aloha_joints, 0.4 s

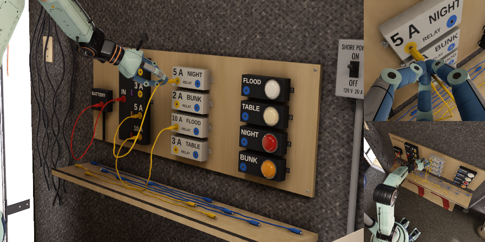R joints -27 13 108 79 -39 74, 605 147 382, 87 -21 -44, -47 -63 -62, 0, tips 0 -3 147, 5 4 149, -5 4 148. Torso joints 246. Base. Camera -320 -1475 583, 52 84 -18, 85 -52 2
[-0.475, 0.233, 1.877, 1.382, -0.677, 1.296, 0.00, 0.000, -0.003, 0.147, 0.005, 0.004, 0.149, -0.005, 0.004, 0.148, 0.246, 0.000, 0.000, 0.000]

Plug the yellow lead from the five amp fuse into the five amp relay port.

[-0.474, 0.237, 1.873, 1.380, -0.676, 1.296, 0.51, 0.000, 0.038, 0.108, -0.040, -0.024, 0.085, 0.041, -0.023, 0.086, 0.246, 0.000, 0.000, 0.000]
